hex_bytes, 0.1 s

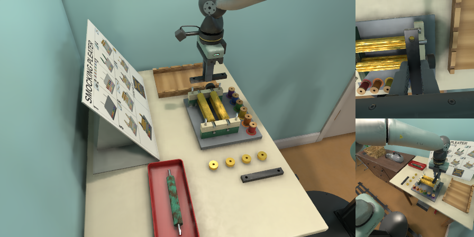R 88 467 658, 0 100 0, -22 0 98, 17. Camera 612, -1 71 71, 100 1 0

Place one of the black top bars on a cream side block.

80181F84D800800800FF9
